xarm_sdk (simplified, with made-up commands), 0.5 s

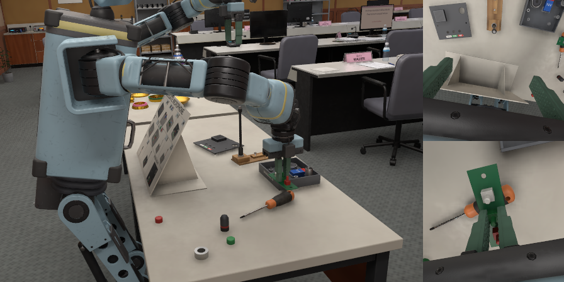R 515 -270 88, 0 0 -100, 100 8 0, 13. L 481 90 465, 0 0 -100, 0 -100 0, 110. Base. Camera 39 -1337 608, 22 92 -33, 97 -25 -4
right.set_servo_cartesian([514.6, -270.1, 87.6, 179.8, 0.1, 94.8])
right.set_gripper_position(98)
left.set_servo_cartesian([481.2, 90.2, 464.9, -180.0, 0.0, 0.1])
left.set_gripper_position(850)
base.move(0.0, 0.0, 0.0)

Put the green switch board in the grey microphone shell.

right.set_servo_cartesian([558.6, -136.7, 91.2, 179.9, 0.1, 92.4])
right.set_gripper_position(0)
left.set_servo_cartesian([481.5, 90.5, 464.0, -180.0, 0.0, 0.1])
base.move(0.1, 0.1, 0.0)
